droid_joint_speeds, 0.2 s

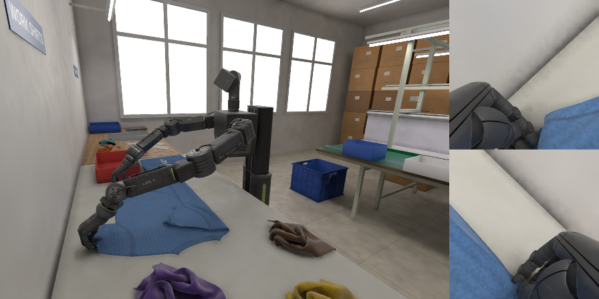R joints 83 20 -112 63 65 -36 50, 674 -98 13, 0 0 -100, 97 23 1, 0, tips 9 41 100, 17 48 105, 0 48 105, -10 42 102, -23 43 92. L joints 72 43 -87 47 69 -39 28, 683 413 14, 0 0 -100, -97 -23 0, 0, tips 11 -56 98, 18 -37 104, 4 -34 103, -11 -38 102, -23 -40 92. Torso joints 694. Base. Camera 446 1151 514, -28 -93 -24, -96 28 3

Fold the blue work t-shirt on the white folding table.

[0.00, 0.00, 0.00, 0.00, 0.00, 0.00, 0.00, 1.00, 0.000, 0.000, 0.000, 0.000, 0.000, 0.000, 0.000, 0.000, 0.000, 0.000, 0.000, 0.000, 0.000, 0.000, 0.000, 0.09, 0.15, 0.01, 0.26, -0.09, -0.06, 0.14, 1.00, -0.019, 0.088, 0.063, 0.008, -0.053, 0.034, -0.005, -0.038, 0.019, -0.001, -0.013, 0.000, -0.003, -0.012, 0.000, 0.000, 0.000, 0.000, 0.00]
